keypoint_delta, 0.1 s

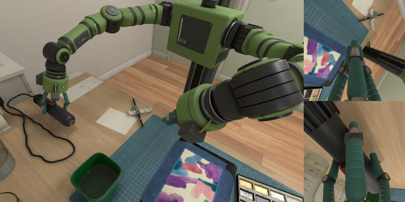R -356 484 478, -22 95 -23, 52 31 79, 66. L 65 294 274, -37 80 48, -49 -60 63, 2. Camera 544, 5 65 76, 100 -8 0

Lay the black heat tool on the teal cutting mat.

R500497500505502507495496491 L500500500502503497498497503
